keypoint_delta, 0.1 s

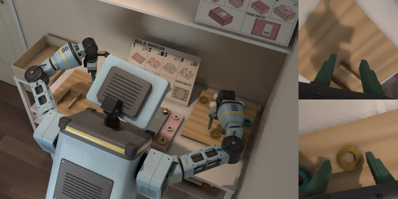R 386 1405 1082, -11 97 -23, -89 1 45, 63. L -280 1297 1366, 0 100 1, 8 1 -100, 43. Base. Camera 1470, 2 74 68, 100 -2 0

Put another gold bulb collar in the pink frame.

R500523499 L500500500 B500500500
